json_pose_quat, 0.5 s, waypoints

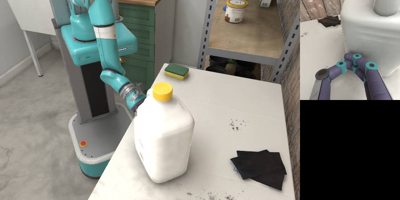R 609 67 51, 87 32 -37, 34 -94 0, 0, tips 0 -2 117, 10 -4 119, -10 -4 120. Camera 1078 -180 606, -68 33 -66, 43 90 0
{"arm": {"position": [0.609, 0.067, 0.051], "rotation": [0.097, -0.816, -0.145, -0.551], "gripper": 0.000, "thumb": [0.000, -0.002, 0.117], "index": [0.010, -0.004, 0.119], "middle": [-0.010, -0.004, 0.120]}}

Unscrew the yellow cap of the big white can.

{"arm": {"position": [0.615, 0.069, 0.051], "thumb": [0.000, -0.010, 0.120], "index": [0.010, 0.003, 0.123], "middle": [-0.010, 0.002, 0.123]}}
